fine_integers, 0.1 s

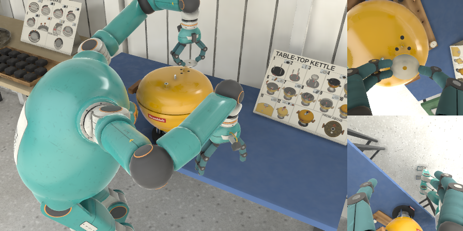R 370 -368 254, -1 0 -100, -100 -9 1, 122, tips 0 -70 146, 12 69 146, -12 69 147. L 427 124 327, 1 -2 -100, 99 16 1, 49, tips 0 34 131, 12 -32 131, -12 -31 131. Base. Camera 21 -1119 987, 22 79 -57, 96 -27 -1
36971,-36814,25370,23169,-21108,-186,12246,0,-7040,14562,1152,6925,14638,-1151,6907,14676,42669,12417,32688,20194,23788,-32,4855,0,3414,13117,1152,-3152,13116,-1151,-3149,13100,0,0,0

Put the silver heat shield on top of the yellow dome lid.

36969,-36800,25390,23173,-21110,-182,12206,0,-7100,14511,1151,6916,14645,-1152,6854,14655,38745,8997,32614,21452,22638,-182,3360,0,2994,13002,1151,-2879,13088,-1152,-2878,13079,6,-8,0
